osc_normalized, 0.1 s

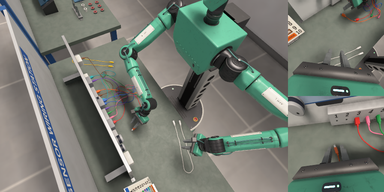R 581 132 77, 56 5 -83, 9 -100 0, 28. L 396 417 184, 37 -45 -81, -78 -63 -1, 27. Base. Camera 753 497 1216, -26 -40 -88, -87 49 3

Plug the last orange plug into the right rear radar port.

[-0.002, 0.022, -0.031, 0.013, -0.013, 0.006, 0.49, 0.000, 0.000, 0.000, 0.000, 0.000, 0.000, 0.50, 0.000, 0.000, 0.000]
